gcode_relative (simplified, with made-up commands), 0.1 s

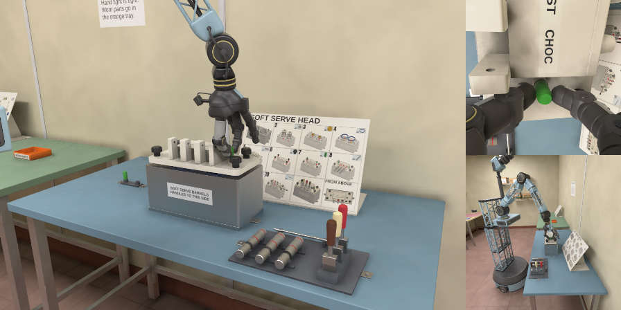R 728 -91 214, 15 7 -99, 95 28 16, 14, tips 0 -20 175, 30 95 176, 0 18 177, -30 95 176. Base. Camera 7 -876 486, 66 71 -26, 73 -69 -3

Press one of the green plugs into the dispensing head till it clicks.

G91 G1 X-0.8 Y1.3 Z13.8 A0.0 B0.0 C0.5 S30.7
M100 (thumb) 0.0 -6.2 0.7
M100 (index) 0.0 13.0 -7.0
M100 (middle) 0.0 6.2 0.7
M100 (ring) 0.0 13.0 -7.0
